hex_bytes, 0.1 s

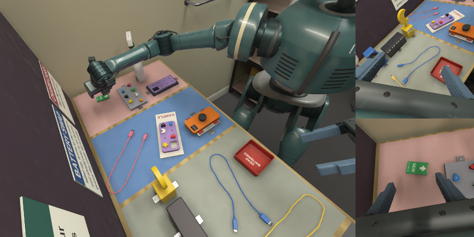R -386 496 574, -45 78 44, 73 4 68, 79. L 276 351 172, -83 55 4, 33 43 84, 110. Base. Camera 584, -5 78 62, 100 7 0

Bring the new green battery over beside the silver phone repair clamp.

84380B8907707FA8B6482800800800800800800000800800800
